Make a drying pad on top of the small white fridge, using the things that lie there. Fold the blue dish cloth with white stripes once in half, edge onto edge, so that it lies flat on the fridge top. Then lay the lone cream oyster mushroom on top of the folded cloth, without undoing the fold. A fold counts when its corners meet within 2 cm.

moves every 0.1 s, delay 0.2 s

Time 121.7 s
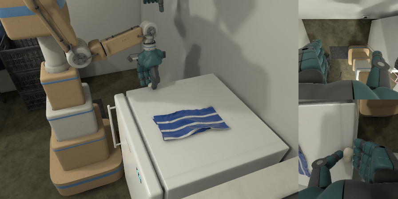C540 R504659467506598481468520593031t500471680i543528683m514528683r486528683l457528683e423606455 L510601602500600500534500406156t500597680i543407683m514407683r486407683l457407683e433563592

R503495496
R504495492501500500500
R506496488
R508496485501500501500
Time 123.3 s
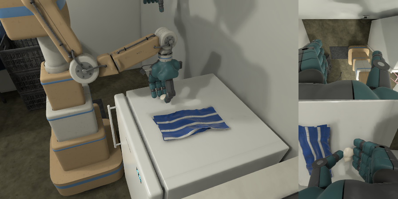C540 R519652433503599490467510594030t500472680i543527683m514527683r486527683l457527683e439600418 L510601602500600500534500406156t500597680i543407683m514407683r486407683l457407683e432563592

R514501472502500501500
R514501472502500500500
R514501471502500500500
R514501470502499501500
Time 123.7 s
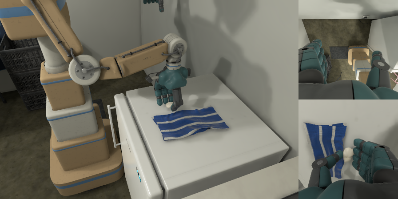C540 R525652420502600493467507594030t500472680i543527683m514527683r486527683l457527683e444593406 L510601602500600500534500406156t500597680i543407683m514407683r486407683l457407683e432563592

R514504472502499501500
R513507475502500501500
R509511483
R505513492
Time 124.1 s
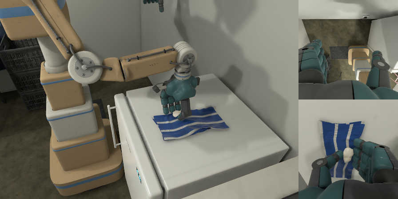C540 R531653406501600497467503594030t500472680i543527683m514527683r486527683l457527683e449586398 L510601602500600500534500406156t500597680i543407683m514407683r486407683l457407683e432563592

R501511499500499500500
R499508502
R499505503
hold
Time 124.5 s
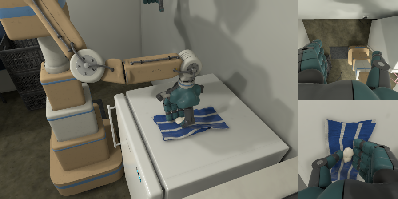C540 R534657402500600499467501594030t500472680i543527683m514527683r486527683l457527683e451584397 L510601602500600500534500406156t500597680i543407683m514407683r486407683l457407683e432563592

R500501503500500500500
hold
Ri500498500m500498500r500498500l500498500
Rt500499500i500502500m500502500r500502500l500502500
R500500502t500491500i500508500m500508500r500508500l500508500
Rt500486500i500512500m500512500r500512500l500512500
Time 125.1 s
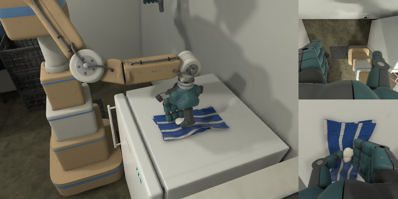C540 R534658402500600499467501594030t500472680i543527683m514527683r486527683l457527683e451584397 L510601602500600500534500406156t500597680i543407683m514407683r486407683l457407683e432563592

R499500503t500486500i500511500m500511500r500511500l500511500
R499500503
Rt500495500
R500500502
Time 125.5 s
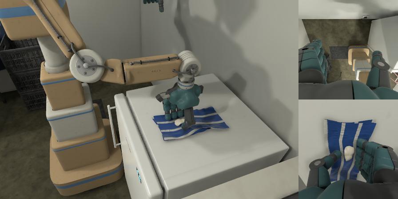C540 R534658402501600499467502594050t500462680i543537683m514537683r486537683l457537683e451584397 L510601602500600500534500406156t500597680i543407683m514407683r486407683l457407683e432563592

R500498502
R500493503
R499488503
R499484503
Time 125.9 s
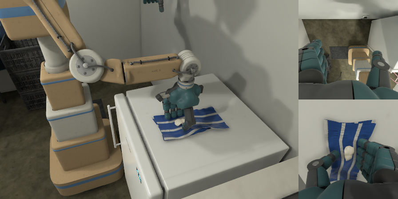C540 R534657402501600499467502594057t500457680i543540683m514540683r486540683l457540683e451584397 L510601602500600500534500406156t500597680i543407683m514407683r486407683l457407683e432563592

R499481504t500496500i500503500m500503500r500503500l500503500
R497479507501500501500t500491500i500508500m500508500r500508500l500508500
R494479510t500486500i500513500m500513500r500513500l500513500
R492479514t500486500i500513500m500513500r500513500l500513500
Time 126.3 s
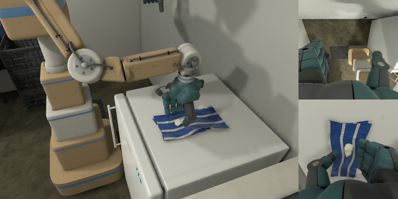C540 R533650402501600498467502594059t500457680i543541683m514541683r486541683l457541683e451582394 L510601602500600500534500406156t500597680i543407683m514407683r486407683l457407683e432563592

R491478516
R489478518
R489479519
R490480518
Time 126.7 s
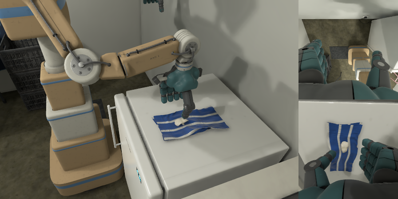C540 R530639407501600499467501594085t500444680i543554683m514554683r486554683l457554683e450581391 L510601602500600500534500406156t500597680i543407683m514407683r486407683l457407683e432563592

R491482516
R494490510
R499498505
hold
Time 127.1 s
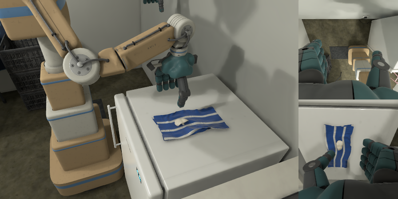C540 R525630413501600499467501594089t500442680i543556683m514556683r486556683l457556683e449580390 L510601603500600500534500406156t500597680i543407683m514407683r486407683l457407683e432563592

R500502503501500501500
hold
L501503502
hold
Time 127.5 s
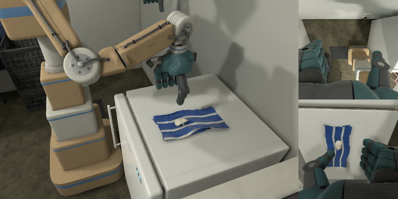C540 R525629414500600500467500595089t500441680i543556683m514556683r486556683l457556683e450580390 L510601602500600500534500406156t500597680i543407683m514407683r486407683l457407683e432563592

hold
hold
R501501504
hold
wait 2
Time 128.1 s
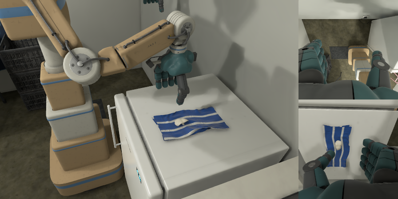C540 R525628414500600500467500595089t500441680i543556683m514556683r486556683l457556683e450580390 L510601602500600500534500406156t500597680i543407683m514407683r486407683l457407683e432563592

hold
hold
hold
hold
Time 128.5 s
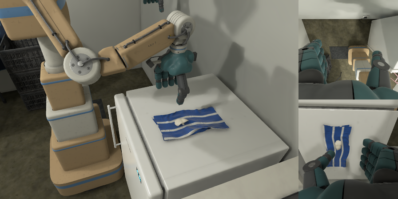C540 R525628414500600500467500595089t500441680i543556683m514556683r486556683l457556683e450580390 L510601602500600500534500406156t500597680i543407683m514407683r486407683l457407683e432563592

hold
hold
hold
hold
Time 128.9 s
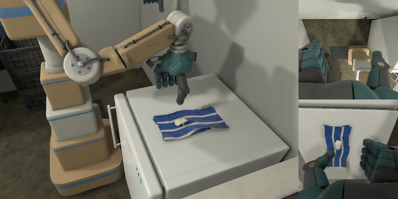C540 R525628414500600500467500595089t500441680i543556683m514556683r486556683l457556683e450580390 L510601602500600500534500406156t500597680i543407683m514407683r486407683l457407683e432563592

done
